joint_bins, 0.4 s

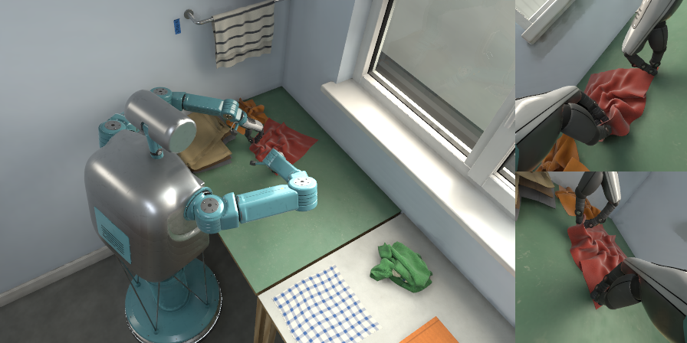R joints 102 37 -116 102 48 -42 66, 566 -129 815, 1 0 -100, 92 39 1, 0, tips 12 48 123, 22 46 124, 2 47 125. L joints 86 22 -84 82 58 -55 31, 611 31 853, 0 0 -100, -83 56 0, 1, tips 16 -38 123, 21 -53 125, 4 -55 124. Torso joints 238. Base. Camera -369 -777 2218, 49 39 -78, 65 -76 3

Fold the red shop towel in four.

128 130 128 131 125 127 130 0 128 128 128 129 129 129 128 128 128 128 128 128 130 127 128 128 0 128 128 128 128 128 128 128 128 128 128 128 128 128
